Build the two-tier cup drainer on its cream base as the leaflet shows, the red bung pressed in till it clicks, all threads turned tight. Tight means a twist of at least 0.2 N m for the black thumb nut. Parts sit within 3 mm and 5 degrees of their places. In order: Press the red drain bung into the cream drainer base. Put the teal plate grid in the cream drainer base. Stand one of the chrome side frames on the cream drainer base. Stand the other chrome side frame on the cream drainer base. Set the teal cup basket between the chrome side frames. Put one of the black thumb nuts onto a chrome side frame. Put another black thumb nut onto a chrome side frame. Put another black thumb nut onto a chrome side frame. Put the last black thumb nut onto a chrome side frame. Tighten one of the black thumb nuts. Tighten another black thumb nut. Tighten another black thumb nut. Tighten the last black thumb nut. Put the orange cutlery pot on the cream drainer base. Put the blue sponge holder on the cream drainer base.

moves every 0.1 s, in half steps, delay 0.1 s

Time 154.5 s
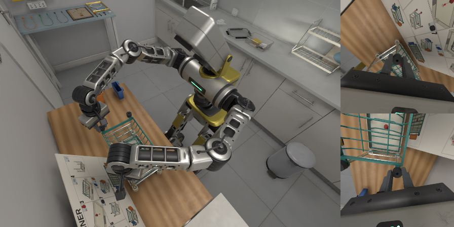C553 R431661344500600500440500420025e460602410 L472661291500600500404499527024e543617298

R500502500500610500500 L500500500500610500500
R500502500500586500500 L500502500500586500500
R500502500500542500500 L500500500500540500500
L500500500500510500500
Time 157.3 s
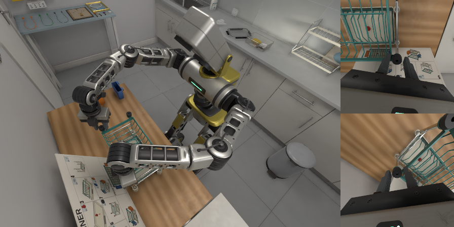C553 R431661344500600500599500514035e456609412 L472661291500600500549500413035e543615299

R500500500500388500500 L500500500500390500500
R500500500500390500500 L500500500500390500500
R500500500501390498500 L500500500500390500500
R500500500501390498500 L500500500500390500500
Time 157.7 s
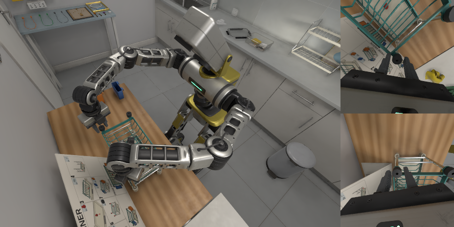C553 R431661344500600500555500583035e455611412 L472661291500600500598500478035e543615299

R501500498500390500500e500500500 L500500500500390500500
R500500500500390500500 L500500500500390500500
R500500500500390500500 L500500500500390500500
R500500500500390500500 L500500500500390500500
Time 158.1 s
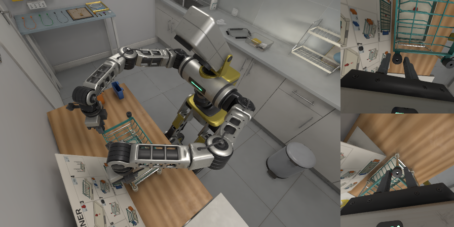C553 R431661344500600501475499597035e455612412 L472661291500600500582501558035e543614299

R500500500500416500500 L500500500500414500500
R500500500500460500500 L500500500500458500500
L500500500
hold
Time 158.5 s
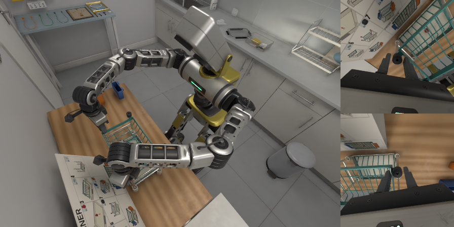C553 R431661344500600500425500566035e455613412 L472661291500600500534501594035e543613299

hold
R500500500500500500465 L500500500500500500465
hold
hold
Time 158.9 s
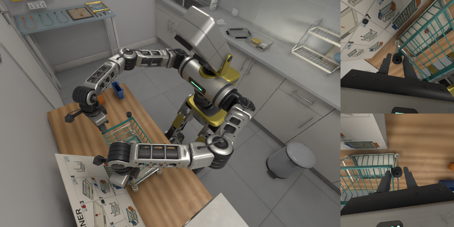C553 R431661344500600500425500566029e455613412 L472661291500600500534501594024e543613299

hold
R500500500500526500500 L500500500500526500500
R500500500500570500500 L500500500501570498500
R500500500500600500500 L500500500501600498500
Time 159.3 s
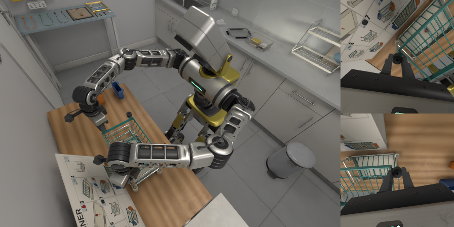C553 R431661344500600501430500572025e455613412 L472661291500600499541501591024e543613299

R500500500500608500500 L500500500500610500500e503498499
R500500500500610500500 L502500501502610501500
R500500500500610500500e504488501 L502500501500610500500
R500500500500610500500 L500500500500610500500
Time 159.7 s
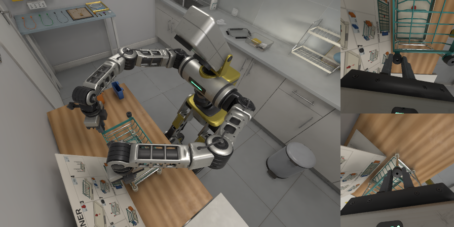C553 R431661344500600500502500600025e455612412 L472661291499600500594501534024e543613299

R500500500500610500500 L500502500501610498500
R500500500500610500500 L500502500501610498500
R500500500500610500500 L501500503500610500500
R500500500502610501500 L502500501500610500500
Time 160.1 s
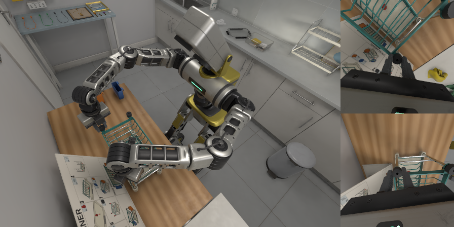C553 R431661344500600500576500565025e456610412 L472661291500600500588500453024e543615299

R502500501502610501500 L502500501500612500500
R502500501500610500500 L500502500500612500500
R500502500500610500500e506488499 L500502500500610500500
R500502500500612500500 L500502500500610500500
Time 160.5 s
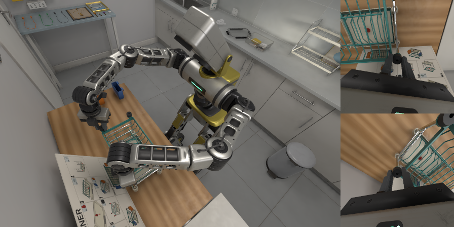C553 R431661344500600500599500488025e456609412 L472661291499600500524500403024e543616298

R502500501500612500500 L502500501500610500500
R502500501500610500500 L500500500500610500500
R500502500501610498500 L500502500500610500500
R500502500501610498500 L500500500500610500500
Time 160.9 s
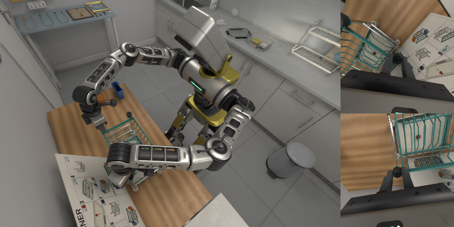C553 R431661344500600500557500418025e457606412 L472661291500600500444500417024e543617298

R502500501500610500500 L500500500500610500500
R502502501500610500500 L500500500500610500500
R500502500501610498500e509488494 L500500500500610500500
R500502500501610498500 L500500500500612500500
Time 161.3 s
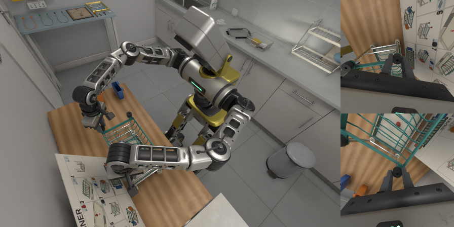C553 R431661344500600500477500403025e458605411 L472661291500600500401500486024e543618299

R502502501500610500500 L500500500500612500500
R502502501500610500500 L500500500500610500500
R500502500501610498500 L500500500500610500500
R500502500501586498500 L500500500500586500500
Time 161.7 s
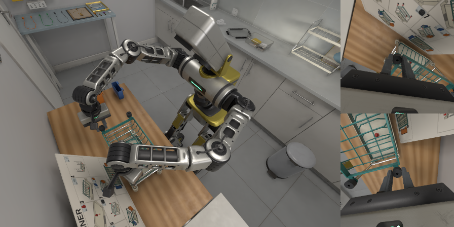C553 R431661344500600500412500452025e459602411 L472661291500600500423500564024e543618298

R500502500500542500500 L500500500500540500500
L500500500500510500500
hold
hold
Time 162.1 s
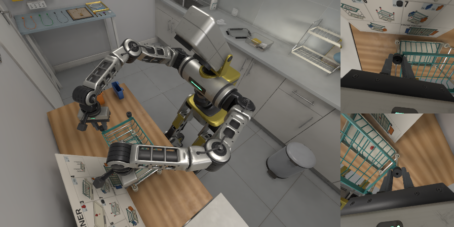C553 R431661344500600500401500489025e460601410 L472661291500600500454500589024e543618298

R500502500501500498510 L500500500500500500511
hold
hold
hold
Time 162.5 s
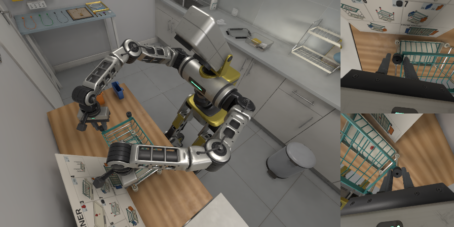C553 R431661344500600500401500489025e460601410 L472661291500600500454500589035e543618298

hold
R500498500500500500500
R500498500500474500500 L500500500500474500500
R500498500500430500500 L500500500500430500500
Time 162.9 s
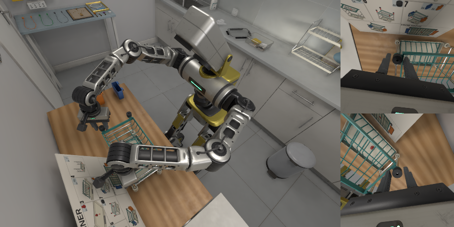C553 R431662344500600500401500486035e460601410 L472661291500600500451500587035e543618298

R500500500500400500500 L500500500500400500500
R500500500500392500500 L500500500500392500500
R500500500500390500500 L500500500500390500500e502492501
R500500500500390500500 L500500500500390500500
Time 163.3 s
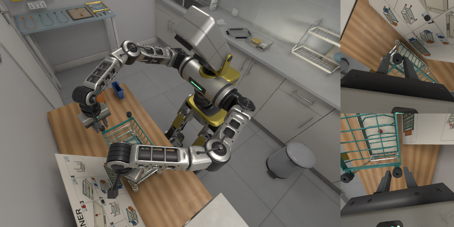C553 R431662344500600501436501423035e459603410 L472661291500600500405500532035e543618298

R500500500500390500500 L499500502500390500500
R500500500500390500500 L500500500500390500500
R500500500500390500500 L500500500499390502500
R500500500501390498500e500506500 L500500500499390502500
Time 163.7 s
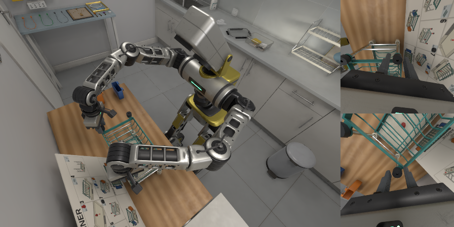C553 R431661344500600500514501401035e457606411 L472661291500600500413500451035e543617299

R500500500501390498500 L500500500500390500500
R500500500498390499500 L500500500500388500500
R500500500498390499500 L500500500500390500500
R500500500500390500500 L500500500500390500500
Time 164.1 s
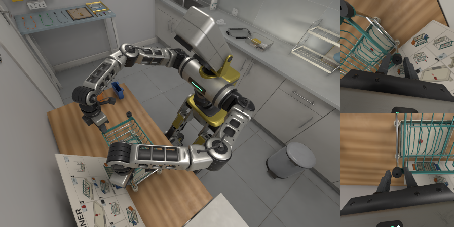C553 R431661344500600500583500444035e457607411 L472661291500600500478500402035e543617298

R500500500500390500500 L500500500500390500500
R500500500500390500500 L500500500500390500500e503488502
R500500500500390500500 L500498500500390500500
R500500500500390500500 L500498500500390500500
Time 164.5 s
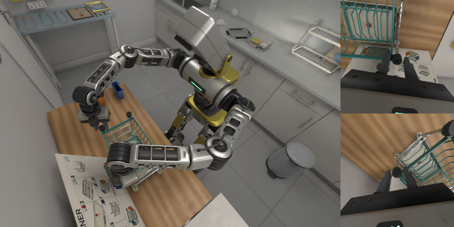C553 R431661344500600500597500524035e456609412 L472661291500600500558500418035e543615299

R500500500501390498500e501502498 L500500500500390500500
R500500500501390498500 L500500500500390500500
R500498500498390499500 L500500500500390500500
R500500500498390499500 L500500500500390500500
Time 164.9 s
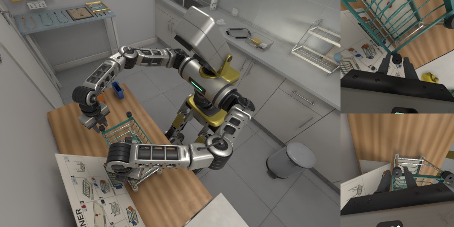C553 R431661344500600501547499588035e456610412 L472661291500600500599500488035e543614299

R500500500500390500500 L500500500500390500500
R500500500500390500500 L500500500500390500500
R500500500500390500500 L500500500500390500500
R500500500500390500500 L500500500500390500500
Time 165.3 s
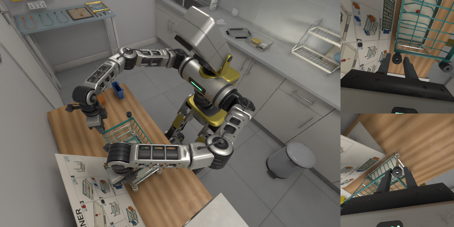C553 R431661344500600500466500594035e455612412 L472661291500600500575500566035e543613299

R500500500500414500500 L500500500500414500500
R500500500500458500500 L500500500500458500500
hold
hold
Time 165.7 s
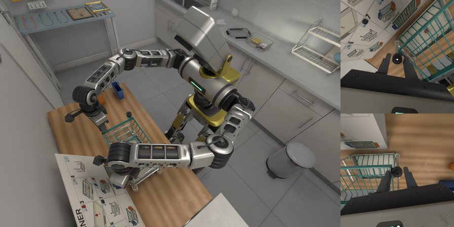C553 R431661344500600500425500566035e454613412 L472661291500600500534500594035e543613299

R500500500500502500465 L500500500500502500465
hold
hold
hold
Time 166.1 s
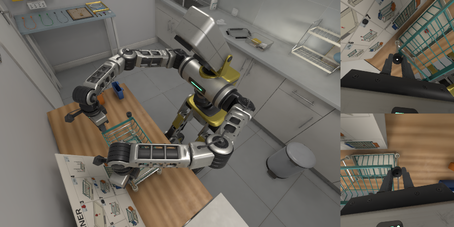C553 R431661344500600500425500566025e454613412 L472661291500600500535500594023e543613299

R500500500500508500500 L500500500500508500500
R500500500500546500500 L500500500500546500500
R500500500500588500500e502490497 L500500500500588500500
R500500500500606500500 L500500500500606500500
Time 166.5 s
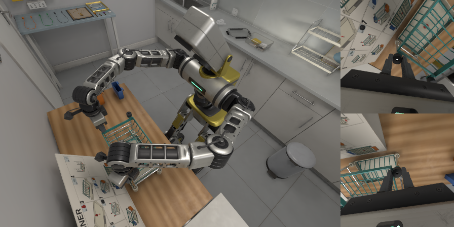C553 R431661344500600500444500583025e454613412 L472661291500600500556500583023e543613299

R500500500500608500500 L500500500500610500500
R500500500500610500500 L500500500500610500500
R500500500502610501500 L502500501500610500500
R500500500502610501500 L502500501500610500500
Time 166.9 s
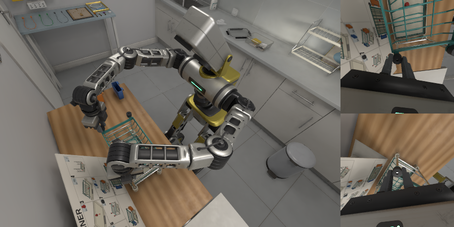C553 R431661344500600500523500597025e455611412 L472661291500600500599500514023e543614299

R499500502500612500500 L500500500500610500500
R499500502500612500500e504488498 L500500500500610500500
R500500500501610498500 L500500500500610500500
R500500500503610499500 L500500500500610500500
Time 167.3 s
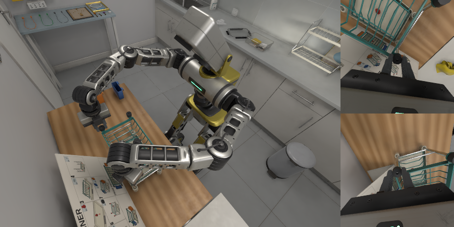C553 R431661344500600500588500548025e455610412 L472661291499600500577501436023e543615299

R502500501502610501500 L500500500500610500500
R502502501500610500500 L501500503500612500500
R502502501500610500500 L502500501500612500500
R502502501501610498500 L500500500500610500500
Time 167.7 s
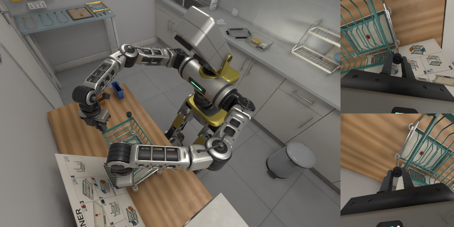C553 R431661344500600500594500467025e456608412 L472661291500600500503500400023e543616299

R502502501501610498500 L500500500500610500500
R502502501500610500500e507486497 L500500500500610500500
R502502501500610500500 L500500500500610500500
R502502501500610500500 L500500500500610500500
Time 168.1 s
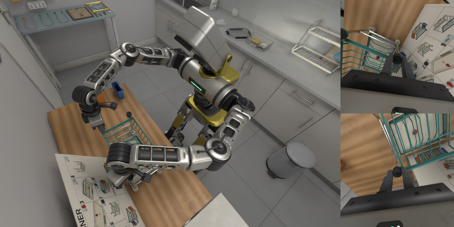C553 R431661344500600500539500408025e457606411 L472661291500600500428500430023e543617298

R503502499500610500500 L500500500500610500500
R503502499500610500500 L500500500500610500500
R503502499500610500500 L500500500500610500500
R500502500500610500500 L500500500500610500500
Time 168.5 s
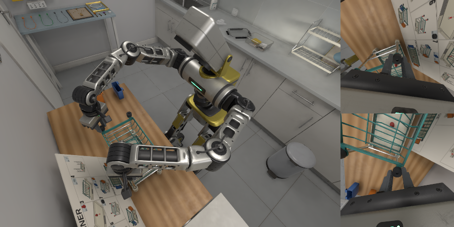C553 R431661344500600500457500410025e458604411 L472661291500600500400500506023e543618298

R500502500500610500500 L500500500500612500500
R500502500500610500500 L500500500500612500500
R500502500500602500500 L500500500500602500500
R500502500500564500500 L500500500500564500500
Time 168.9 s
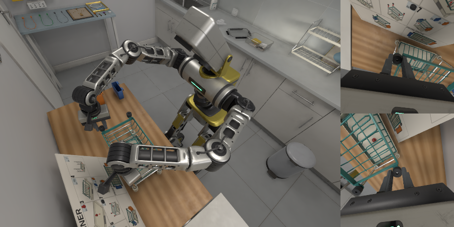C553 R431661344500600500405500470025e459603410 L472661291500600500438500578023e543619298

R500502500500524500500
hold
hold
R500502500500498500510 L500500500500500500511
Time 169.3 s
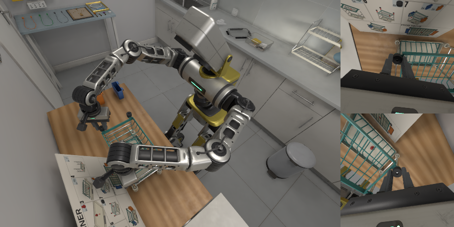C553 R431661344500600500401500490025e460602410 L472661291500600500453500588023e543619298

hold
hold
hold
R500498500500492500500 L500500500500492500500e502490501
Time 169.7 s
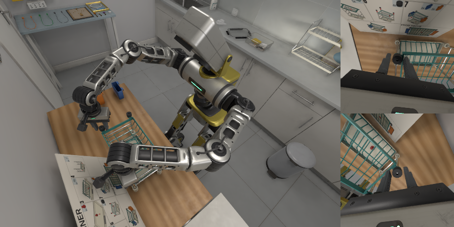C553 R431662344500600500401500489035e460602410 L472661291500600500453500589034e543619298

R500498500500454500500e501498498 L500500500500454500500e502492501
R500500500500412500500 L500500500500412500500
R500500500500392500500 L500500500500394500500
R500500500501390498500 L500500500500390500500
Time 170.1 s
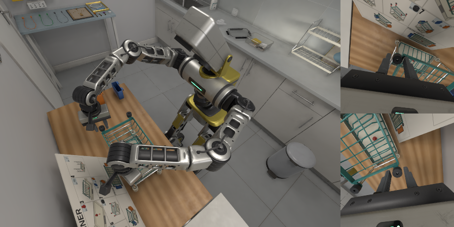C553 R431662344500600500415500447035e460602410 L472662291500600500420500560034e543618298

R500500500500390500500 L500500500500390500500
R500500500500390500500 L500500500500390500500
R500500500500390500500 L500498500500390500500
R500500500498390499500 L500498500500390500500
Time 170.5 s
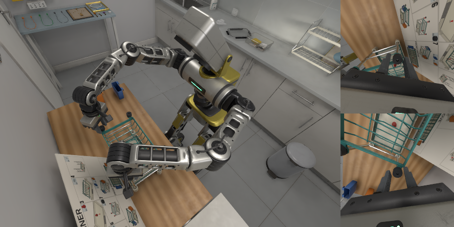C553 R431661344500600501483501401035e458605411 L472661291500600500402500481034e543617299

R500500500501390498500 L500500500500390500500
R500500500500390500500 L499500502500390500500
R501500498498390499500e497502501 L500500500499388502500
R500500500500390500500 L500500500499388502500
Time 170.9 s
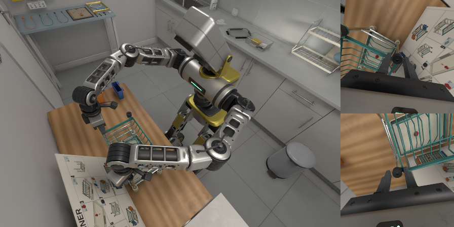C553 R431661344500600500562500421035e457607411 L472661291500600500449500414034e542617299

R498500499500390500500 L500500500500390500500
R500502500500390500500 L500502500501390498500
R499500502498390499500 L500500500500390500500
R500498500500390500500 L500500500500390500500e502490501
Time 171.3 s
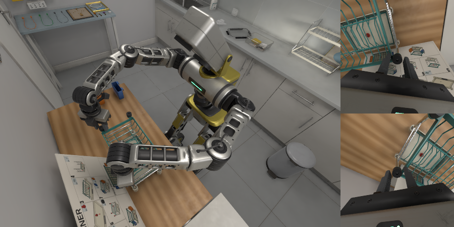C553 R431662344500600500600500493035e456608411 L472662291500600500530500405034e543616299

R500500500500390500500 L500500500500390500500
R501500498501390498500 L500500500500390500500
R500500500501390498500 L500500500500390500500
R501500498500390500500 L500498500500390500500
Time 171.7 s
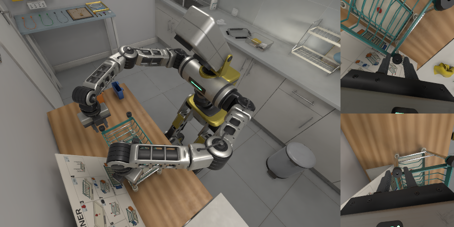C553 R431661344500600501572499569035e456610412 L472661291500600500591500458034e543615299

R499500502500390500500 L500498500500390500500
R499500502498390499500 L500500500500390500500
R500500500498390499500 L500500500500390500500
R500500500500390500500e500502500 L500500500500390500500
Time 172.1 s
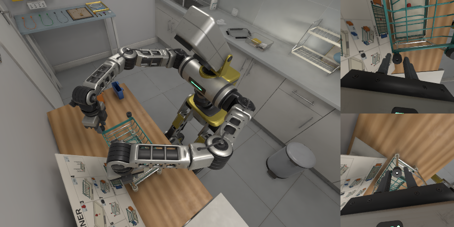C553 R431661344500600500497500600035e455612412 L472661291500600500592500540034e543614299

R500500500500390500500 L500500500500390500500
R500500500500396500500 L500500500500398500500
R500500500500436500500 L500500500500436500500
R500500500500478500500
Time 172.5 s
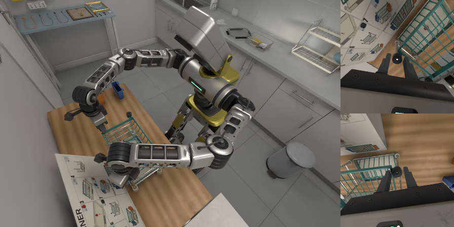C553 R431661344500600500428500569035e455613412 L472661291500600500538500592034e543613299

hold
L500500500500500500500
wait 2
R500500500500500500465 L500500500500500500465
hold
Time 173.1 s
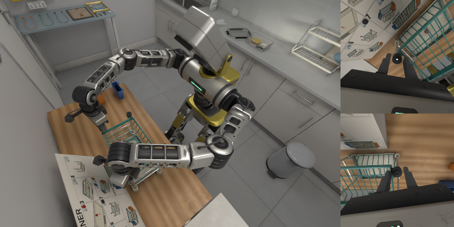C553 R431661344500600500425500566029e454613412 L472661291500600500535500594034e543613299

hold
hold
R500500500500508500500 L500500500501508498500
R500500500500546500500 L500500500501546498500
